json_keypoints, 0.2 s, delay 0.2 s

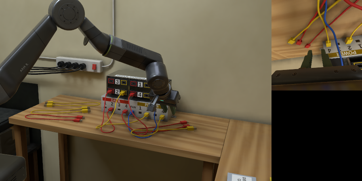R 507 -581 73, 62 -18 -76, 29 96 1, 26. Camera -706 -683 494, 94 19 -27, 20 -98 2
{"arm": {"points": [432.2, -560.1, 164.5, 500.1, -603.4, 72.6, 513.2, -559.4, 73.0]}}

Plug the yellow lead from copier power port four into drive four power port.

{"arm": {"points": [457.9, -599.7, 176.5, 486.4, -657.8, 72.9, 518.1, -624.6, 73.2]}}
